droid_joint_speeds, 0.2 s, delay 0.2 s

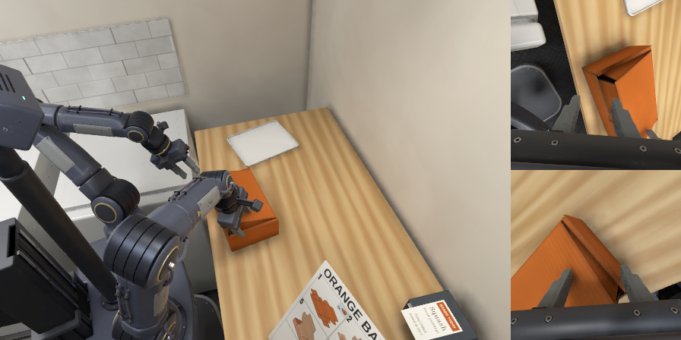R joints -39 18 1 114 -31 48 -81, 383 -22 115, 28 7 -96, -64 -73 -24, 67. L joints -34 -28 -14 135 -29 55 -88, 298 207 158, 43 -16 -89, 78 -43 45, 43. Torso joints 501. Base. Camera 209 -587 933, 26 65 -72, 90 -43 -6

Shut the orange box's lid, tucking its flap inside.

[0.04, 0.41, 0.03, -0.45, 0.21, 0.65, -0.15, 0.39, 0.20, 0.33, 0.01, -0.26, -0.38, -0.69, 0.38, 0.69, 0.000, 0.000, 0.000, 0.00]
